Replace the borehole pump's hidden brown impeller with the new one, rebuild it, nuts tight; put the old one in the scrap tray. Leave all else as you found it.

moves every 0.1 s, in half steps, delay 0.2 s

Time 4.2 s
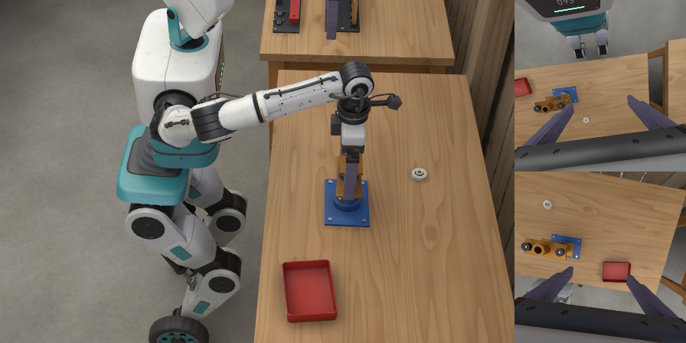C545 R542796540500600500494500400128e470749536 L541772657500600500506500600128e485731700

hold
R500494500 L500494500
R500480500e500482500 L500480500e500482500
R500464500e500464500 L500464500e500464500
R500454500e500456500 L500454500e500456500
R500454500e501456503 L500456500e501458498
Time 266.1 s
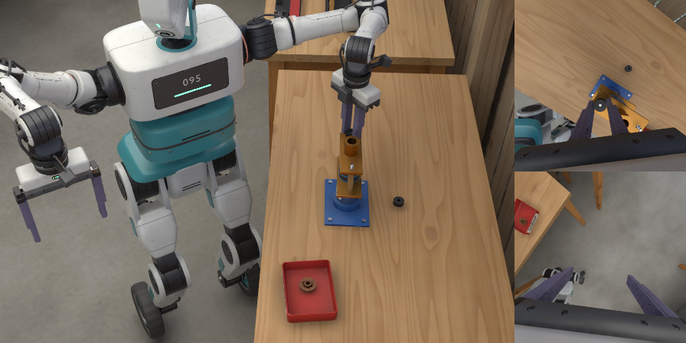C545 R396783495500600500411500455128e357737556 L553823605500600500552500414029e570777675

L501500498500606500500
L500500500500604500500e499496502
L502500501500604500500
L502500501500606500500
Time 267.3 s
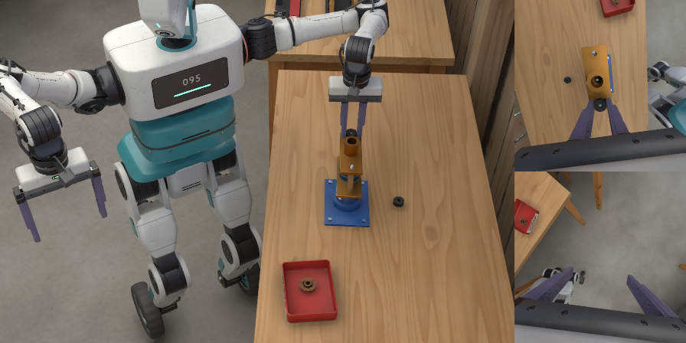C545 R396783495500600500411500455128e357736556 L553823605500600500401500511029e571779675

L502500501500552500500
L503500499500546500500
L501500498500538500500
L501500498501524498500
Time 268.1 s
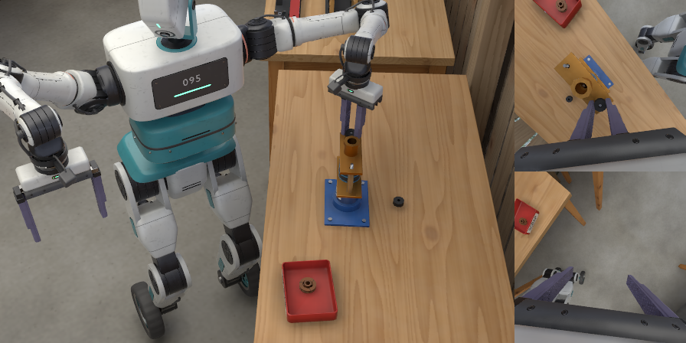C545 R397783495500600500411500455128e357737556 L553823605500600500420500560027e571779674

hold
hold
L501500498500502500500
hold
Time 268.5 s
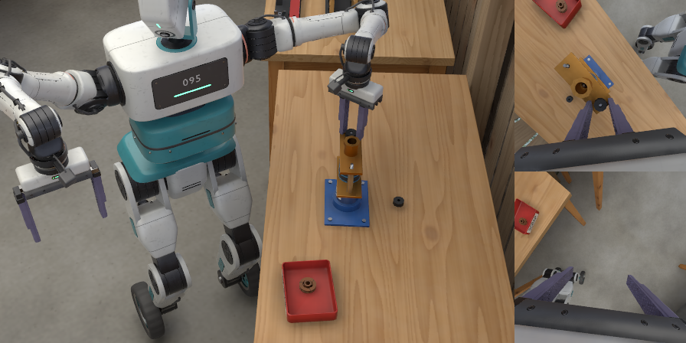C545 R397783495500600500411500455128e357737556 L553823605500600500420500560038e571779675

L500496500
L499480502
L500462500500500500506
L503450497500494500500e499476487
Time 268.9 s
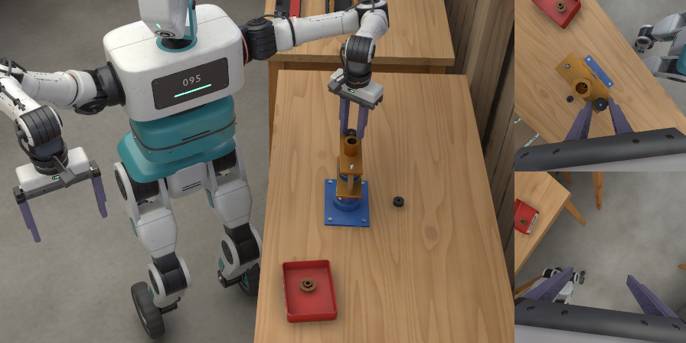C545 R397783495500600500411500455128e357737556 L553823605500600500421500561038e571779674

L511448494500486500500
L527470487500478500500
L542498480500470500500
L550518477500466500500
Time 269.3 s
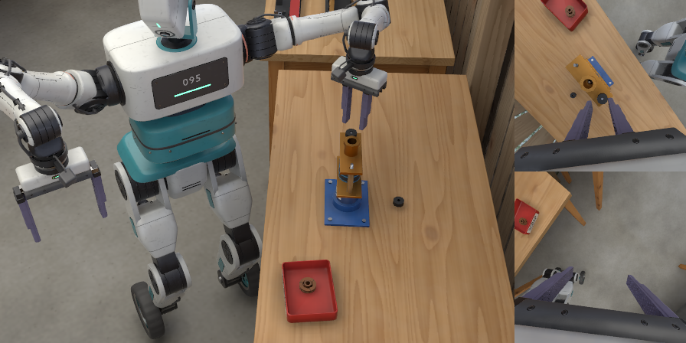C545 R396783495500600500411500455128e357737556 L555812604500600500417500555044e571775672

L550528477500466500500
L546534477501466498500
L544538477499464497500
L543542478499464497500
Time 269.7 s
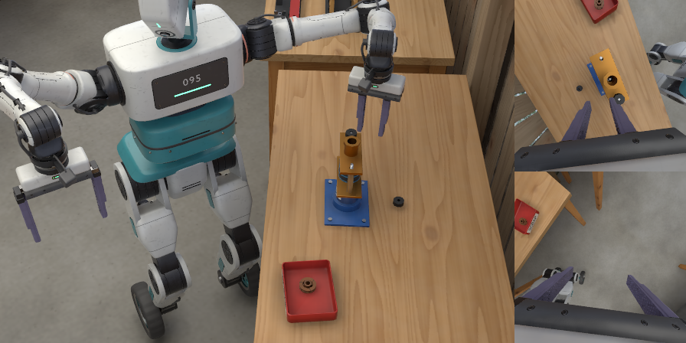C545 R397783495500600500411500455128e357737556 L565816599499600500405499532044e571775670

L540546481500466500500
L537548482500466500500
L535548484498466499500
L532550485499466497500
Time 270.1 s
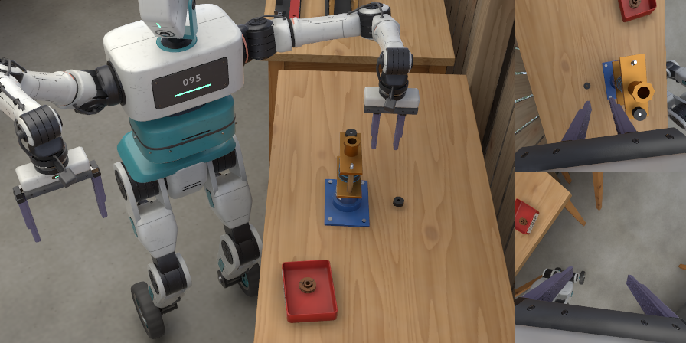C545 R397783495500600500411500455128e357737556 L574826595499600501400499506044e571777667

L529552486499464497500
L527554487498464499500
L524556488500466500500
L522558489500466500500
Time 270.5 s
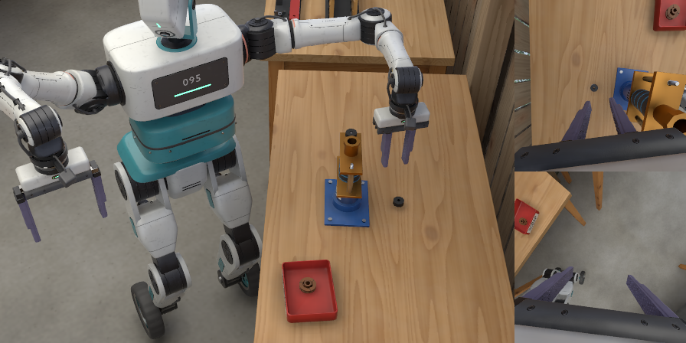C545 R397783495500600500411500455128e357737556 L581837591500600500402500479044e572780665

L516560491498466499500
L513560494498466499500e500506496
L510558496500466500500e500508494
L506552496500470500500
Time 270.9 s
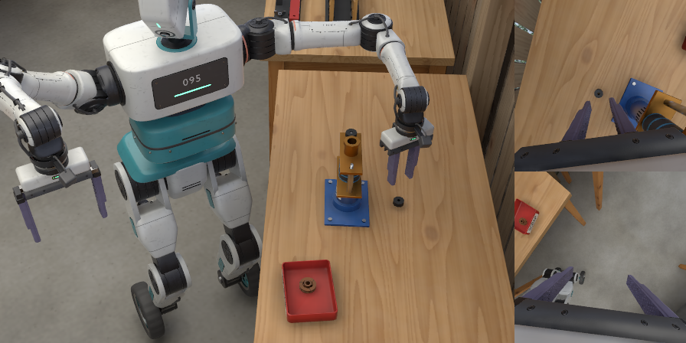C545 R397783495500600500411500455128e357737556 L585851589500600500411500454044e572783663

L503544499498476499500
L503524499499486497500
hold
L498500499500500500500
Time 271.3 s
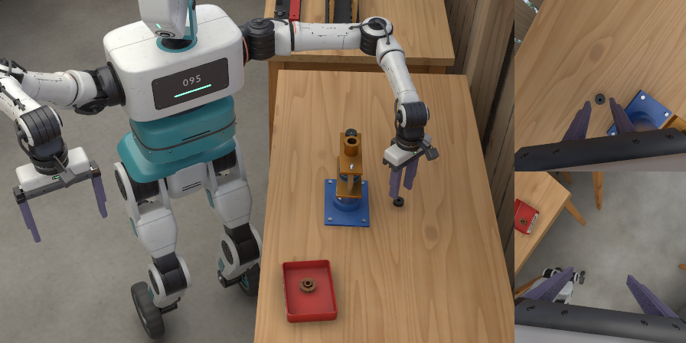C545 R397783495500600500411500455128e357737556 L587861589500600500423500436044e572786662

hold
L500502500
L500512500
L500522500
L499534502
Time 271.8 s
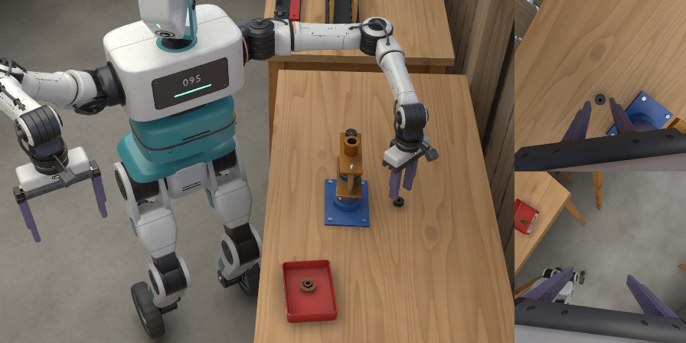C545 R397783495500600500411500455128e357737556 L587862589500600500423500436044e572786662

L499540502
L500536500
L500526500
L500512500
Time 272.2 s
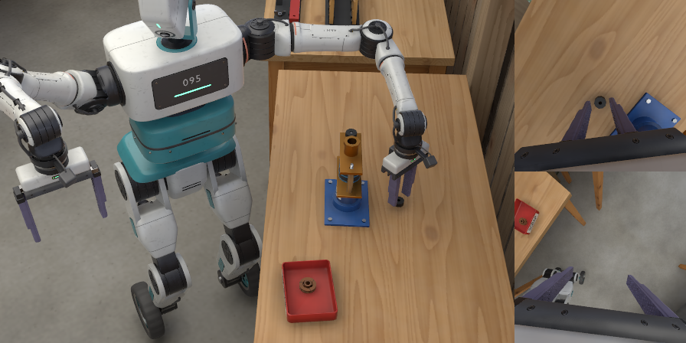C545 R397783495500600500411500455128e357737556 L586868589500600500423500436044e572788661

L500504500
hold
L500500500500500500460
L500500500500500500460
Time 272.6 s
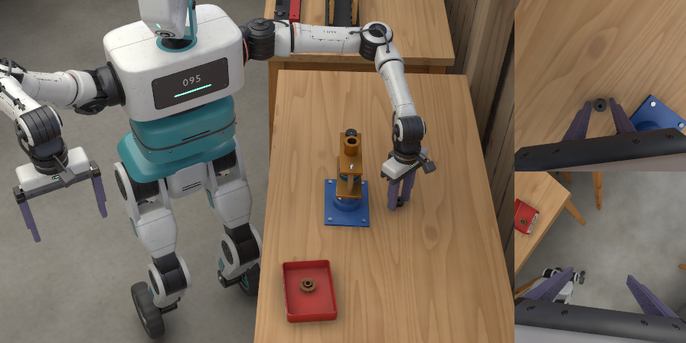C545 R397783495500600500411500455128e357737556 L586872589500600500423500436044e572789661

L500500500500500500460
L500500500500500500467
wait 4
L500478500500496500500
L500458500500490500500
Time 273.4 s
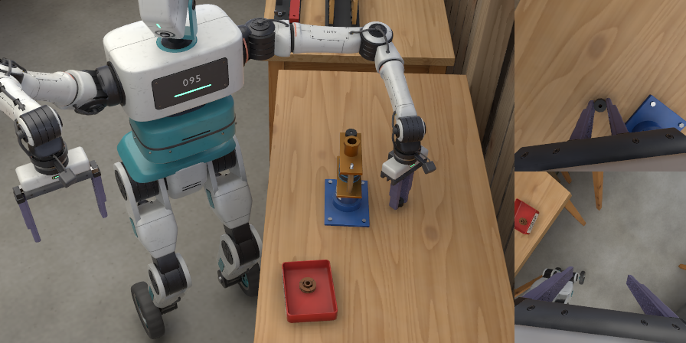C545 R397783495500600500411500455128e357737556 L586872589500600500423500436028e572789661

L496444499500478500500
L494440498500468500500
L490438498500464500500
L486438497500462500500
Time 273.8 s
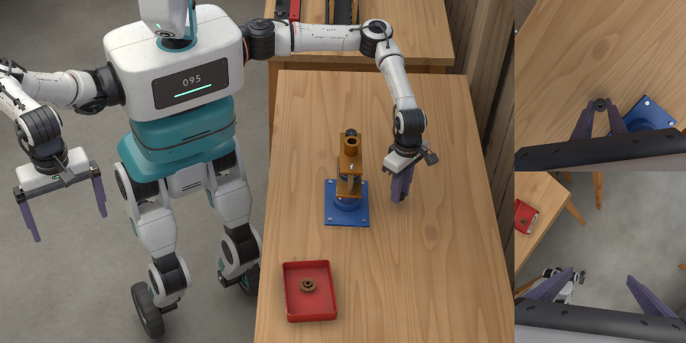C545 R397783495500600500411500455128e357737556 L586864589500600500429500429028e572787662

L485438494502462501500
L481440493502464501500e498476493
L479442494500464500500
L475442492500462500500
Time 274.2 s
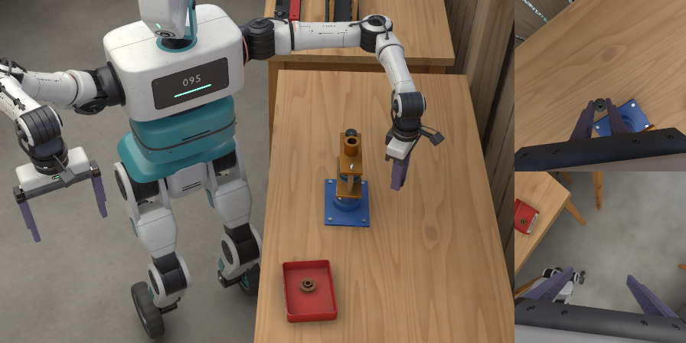C545 R397783495500600500411500455128e357737556 L584851588500600500452500412028e572784662

L474444490499462502500
L472444489499464502500
L471446491500464500500
L468446489502462501500
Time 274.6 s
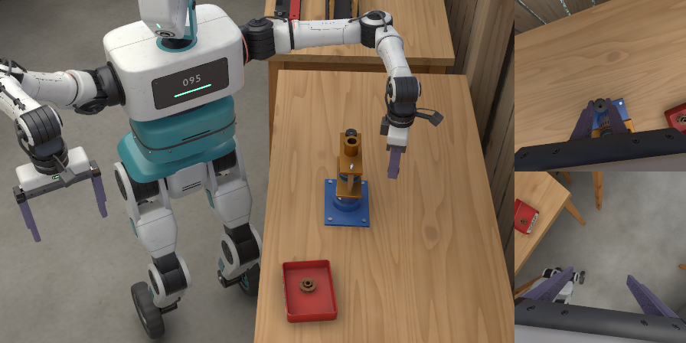C545 R397783495500600500411500455128e357737556 L578838586500600500479500402028e572779661

L466448489502462501500
L467450487500462500500
L462452487500462500500
L460452486500464500500
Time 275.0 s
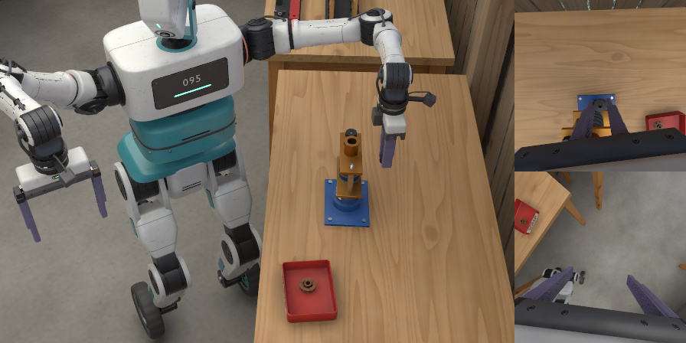C545 R397783495500600500411500455128e357737556 L571826584500600500507500400028e571775657

L457456485500464500500
L455458484499462502500
L451464483499462502500e490468477
L451476483502464501500e487460480
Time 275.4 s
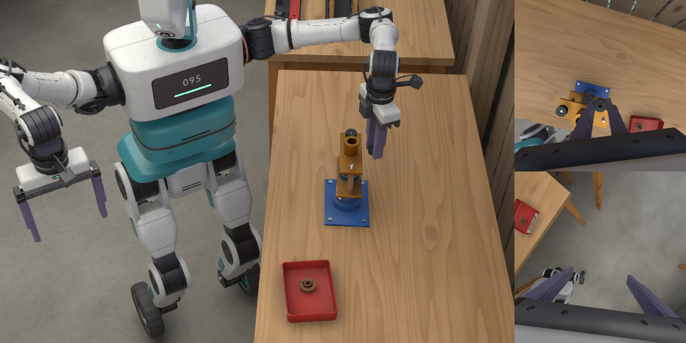C545 R397783495500600500411500455128e357737556 L563815581501600500535500406028e570771652

L457502485502466501500e491476486
L468528487499468502500
L485540494499480502500
L496538499
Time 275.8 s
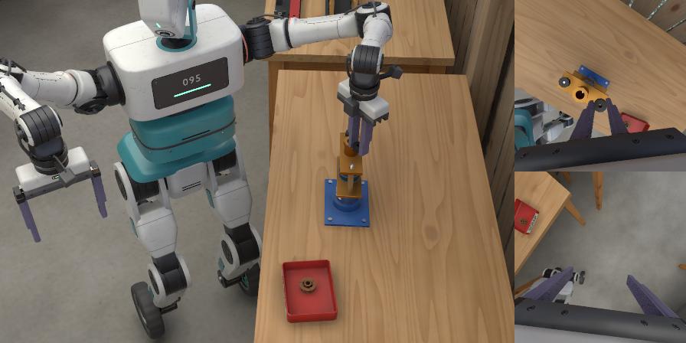C545 R396783495500600500411500455128e357737556 L552811577501600501559500419028e567764647

L500522500500498500500
hold
L500500500
hold
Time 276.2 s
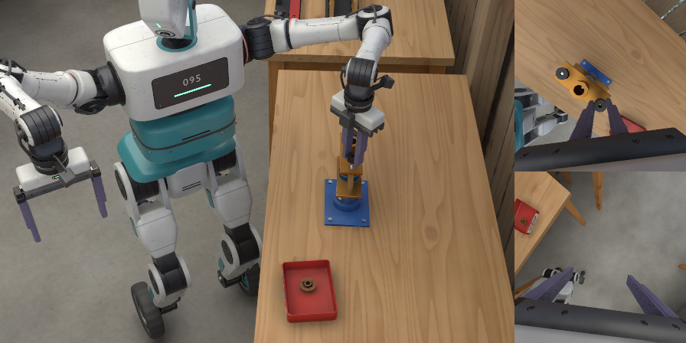C545 R397783495500600500411500455128e357737556 L550818576500600501567501425028e568767647

L500502500
L500508500
L500514500
L500514500
L499512502
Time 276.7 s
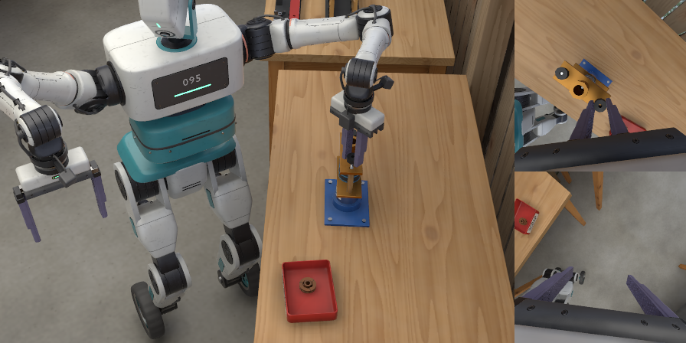C545 R397783495500600500411500455128e357737556 L550819576500600501567500425028e568767647

L499508502
hold
hold
hold
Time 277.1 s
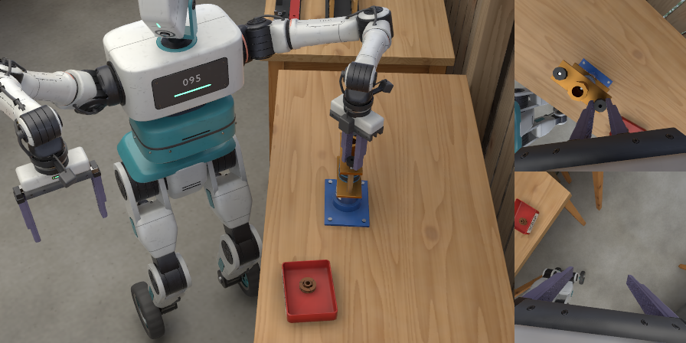C545 R397783495500600500411500455128e357737556 L550821577500600501567500425028e569768648

L500506500
L500514500500508500500
L500512500500544500500
L500504500500582500500
L500504500500600500500
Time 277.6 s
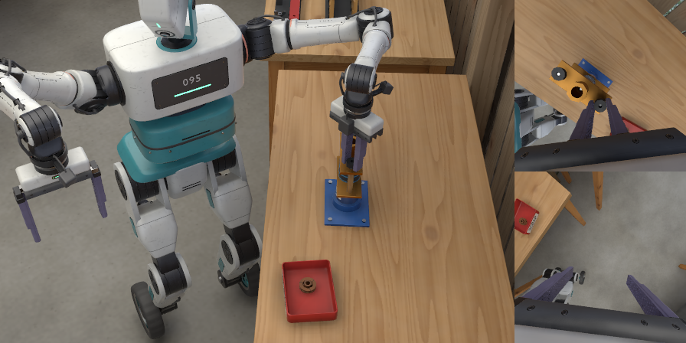C545 R397783495500600500411500455128e357737556 L550823577500600501565500424027e569769648

L500504500500602500500e501504503
L500504500500604500500
L499504502500604500500
L499504502500604500500
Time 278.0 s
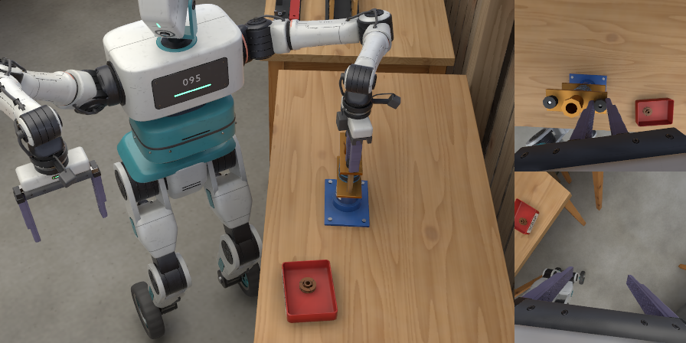C545 R396783495500600500411500455128e357737556 L550823576500600500503500400027e569770648

L499504502500604500500
L499504502500604500500e500500500
L499504502500604500500
L499504502500606500500
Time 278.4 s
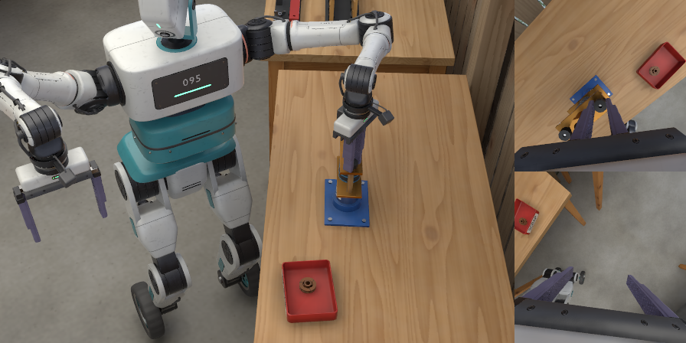C545 R396783495500600500411500455128e357737556 L550823576500600500431500427027e569772647

L499504502500606500500
L499504502500604500500
L499504502500604500500
L499504502500604500500
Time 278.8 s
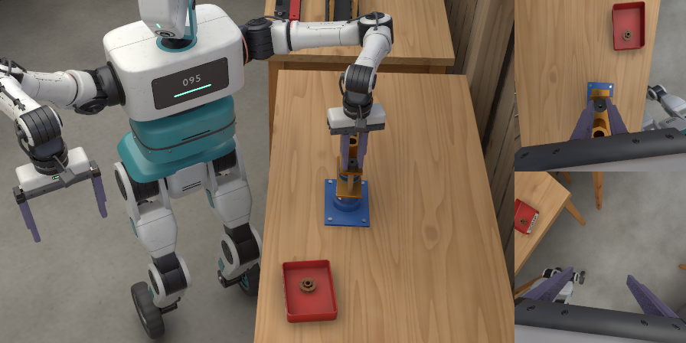C545 R397783495500600500411500455128e357737556 L550823576500600499400500497027e569772647

L501504503500604500500e500500500
L501504503501604498500
L501504503501604498500
L501504503501604498500
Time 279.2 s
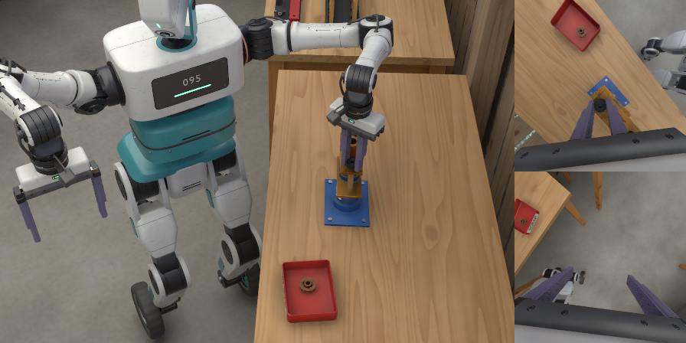C545 R397783495500600500411500455128e357737556 L550823576500600499427500568027e570774647

L502502501501604498500
L502502501501604498500
L502502501501604498500e500500500
L502502501500604500500
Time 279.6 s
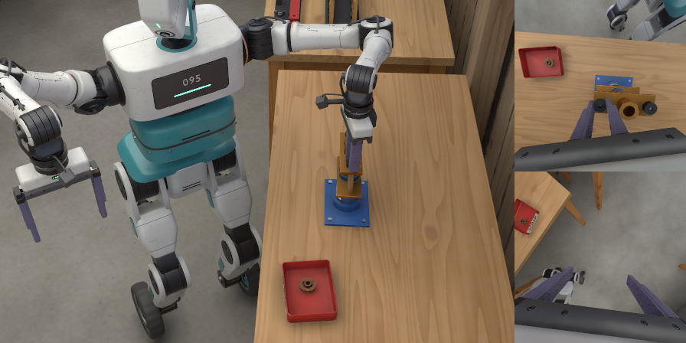C545 R396783495500600500411500455128e357737556 L550823576499600500496500600027e570775647

L502502501500604500500
L500502500501604498500
L500502500498604499500
L500502500500602500500
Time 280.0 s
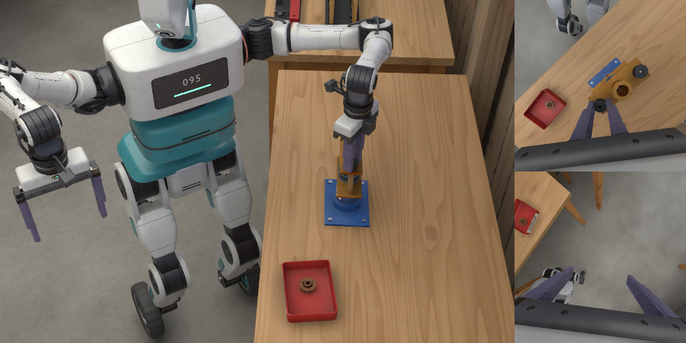C545 R396783495500600500411500455128e357737556 L550823577499600500568500573027e570776646

L500502500500596500511e500500500
L500502500500560500500
hold
L500502500500504500500
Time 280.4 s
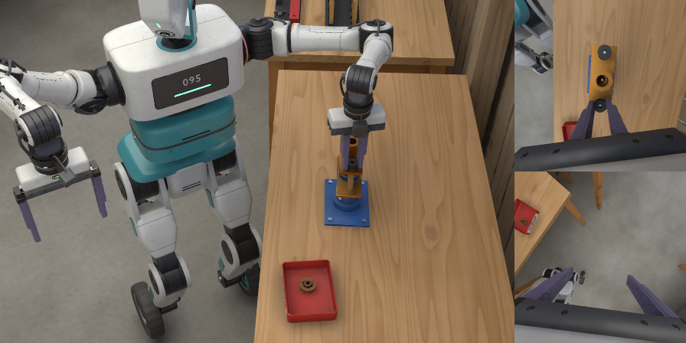C545 R397783495500600500411500455128e357737556 L550823577500600500600500506027e570777646

L500500500
hold
hold
L500500500500454500500
